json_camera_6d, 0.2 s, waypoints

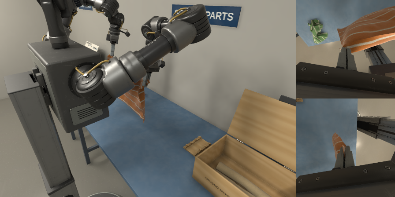R -16 -75 927, -25 90 37, -66 12 -74, 2. L -228 -284 1143, -20 90 40, 21 44 -88, 2. Base. Camera 803, -1 -87 -49
{"right": {"position": [-0.016, -0.075, 0.927], "rotation": [0.708, 0.427, -0.563, -0.662, 0.121, -0.740], "gripper": 0.002}, "left": {"position": [-0.228, -0.284, 1.143], "rotation": [0.958, 0.089, 0.272, 0.208, 0.437, -0.875], "gripper": 0.002}, "base": [0.000, 0.000, 0.000]}

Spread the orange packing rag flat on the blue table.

{"right": {"position": [-0.016, -0.090, 0.918], "rotation": [0.685, 0.387, -0.618, -0.697, 0.102, -0.710], "gripper": 0.004}, "left": {"position": [-0.234, -0.273, 1.152], "rotation": [0.918, 0.038, 0.395, 0.343, 0.425, -0.838], "gripper": 0.000}, "base": [0.000, 0.000, 0.000]}
